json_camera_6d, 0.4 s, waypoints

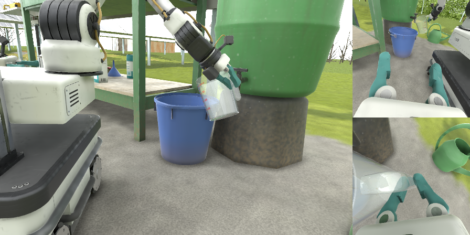R 173 -103 666, 72 63 30, 47 -13 -87, 9. L -569 -200 850, 99 11 2, -3 41 -91, 72. Camera 453, 4 -96 -29
{"right": {"position": [0.173, -0.103, 0.666], "rotation": [0.510, -0.765, 0.394, 0.475, -0.131, -0.870], "gripper": 0.009}, "left": {"position": [-0.569, -0.200, 0.850], "rotation": [0.108, -0.904, -0.413, -0.028, 0.413, -0.910], "gripper": 0.072}}

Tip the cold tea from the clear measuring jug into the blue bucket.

{"right": {"position": [0.207, 0.005, 0.664], "rotation": [0.660, -0.742, 0.117, 0.442, 0.258, -0.859], "gripper": 0.000}, "left": {"position": [-0.569, -0.200, 0.850], "rotation": [0.108, -0.904, -0.414, -0.028, 0.414, -0.910], "gripper": 0.072}}
